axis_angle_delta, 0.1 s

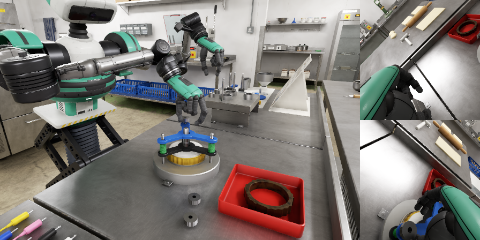R 547 46 128, -1 -1 -100, 99 14 -1, 40, tips 5 18 123, 24 73 125, 7 73 125, -10 40 65, -22 40 58. L 489 282 237, 7 0 -100, -100 6 -7, 20, tips 15 -23 124, 15 -71 126, 6 -44 74, -10 -41 66, -22 -39 59. Base. Camera 905 -505 369, -55 76 -35, 81 59 0

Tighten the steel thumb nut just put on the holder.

right position: -1.0 3.1 0.1; rotation: 0.11 -0.03 0.99 6.0; gripper: 3.7; thumb: 1.1 0.3 0.1; index: 0.0 -0.1 0.0; middle: 0.0 0.0 0.0; ring: 0.0 0.0 0.0; little: 0.0 -0.1 0.1
left position: 0.0 0.1 0.0; rotation: -0.94 -0.21 -0.26 0.1; gripper: 2.0; thumb: 0.0 -0.1 0.0; index: -0.1 0.0 0.0; middle: 0.0 0.0 0.0; ring: 0.0 0.0 0.0; little: 0.0 0.0 -0.1
